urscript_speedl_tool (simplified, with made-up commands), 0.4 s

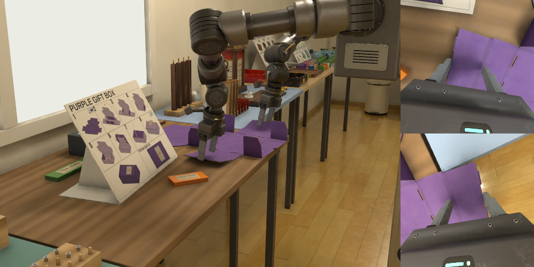R 266 513 1982, -20 98 6, 56 6 83, 71. L 20 513 1572, -16 98 15, 47 -6 88, 72. Base. Camera 546, 0 27 96, 100 0 0

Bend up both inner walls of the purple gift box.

right: speedl(in_tool([0.024, -0.085, -0.130, 0.13, 0.05, 0.03]), a=5)
right: rq_move(94)
left: speedl(in_tool([0.019, 0.086, -0.132, -0.14, 0.07, -0.04]), a=5)
left: rq_move(92)
set_base([0.000, 0.000, 0.000])
